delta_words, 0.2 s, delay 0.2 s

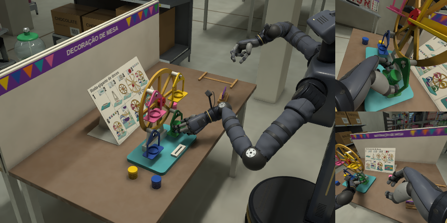R 351 735 1616, -39 73 -56, -87 -10 48, 20, tips 15 29 124, 24 64 126, 6 64 125, -10 40 66, -21 39 59. L 58 956 1369, -73 51 46, 52 -1 85, 51, tips 15 -14 124, 23 -80 125, 6 -79 125, -10 -40 66, -21 -39 59. Base. Camera 1049, 0 54 84, 100 0 0

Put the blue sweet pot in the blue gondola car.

R right 0 open 1t500500500i500501500m500500500r500500500l500500500 L right 31 up 10 near 21 cw 1 tipright 1 close 1t500500500i500500500m500501500r500500499l500501501 B500500500
